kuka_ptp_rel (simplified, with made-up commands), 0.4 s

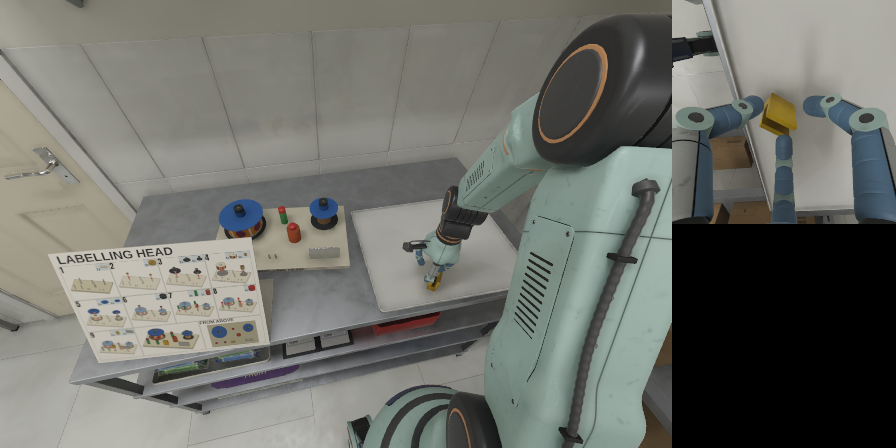R joints 22 24 126 5 26 10, 358 -141 929, 0 1 -100, 80 -60 -1, 42, tips 0 -30 146, 25 14 147, -25 15 147. Torso joints 316. Base. Head -12 50. Camera 44 194 1564, 63 -14 -76, -21 -98 0

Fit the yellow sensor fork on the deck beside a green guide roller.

PTP_REL {A1 3.19, A2 -0.01, A3 0.86, A4 0.98, A5 -1.27, A6 -2.52}
GRIP(42.9)
